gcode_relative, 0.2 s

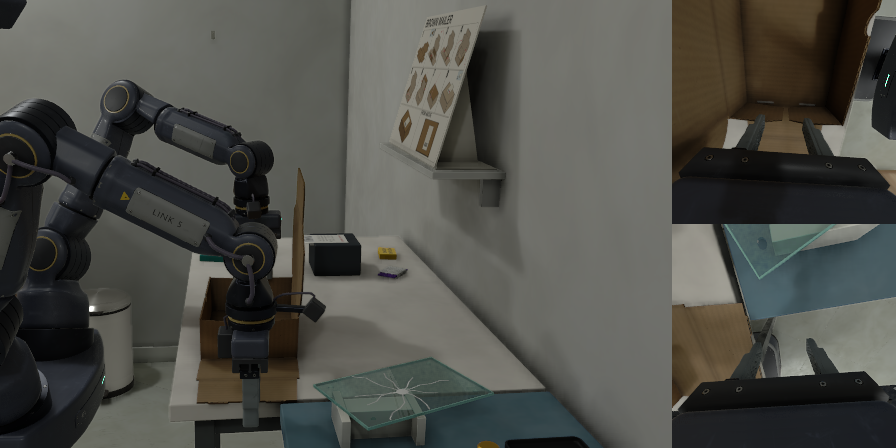R 473 -322 20, 0 0 -100, 0 -100 0, 63. L 461 117 82, 2 1 -100, -100 1 -2, 54. Base. Camera 505 -1268 496, 8 97 -22, 100 -8 3

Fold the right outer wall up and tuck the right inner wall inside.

T1 G91 G1 X4.3 Y0.7 Z-3.9 A0.0 B0.0 C0.8 S63.0
T2 G91 G1 X0.0 Y0.0 Z0.0 A0.0 B0.0 C0.0 S55.3
